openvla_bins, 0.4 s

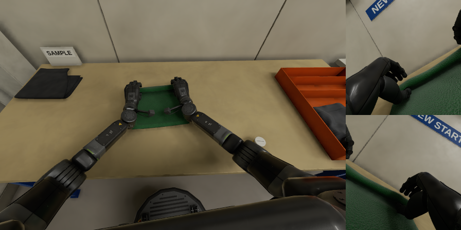R 4 -159 801, -25 -26 93, -11 -95 -30, 29, tips 15 25 124, 21 69 125, 4 69 125, -12 69 121, -28 70 109. L -184 -138 784, 2 -30 95, 5 95 30, 28, tips 15 -25 124, 21 -69 125, 4 -69 125, -13 -69 121, -28 -71 109. Base. Head -8 52. Camera 586, 0 -59 -81

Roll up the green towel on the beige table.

128 128 126 128 128 128 78 128 128 128 128 128 128 128 128 128 128 128 128 128 128 128 128 128 127 128 128 128 77 128 128 128 128 128 128 128 128 128 128 128 128 128 128 128 128 128 128 128 128
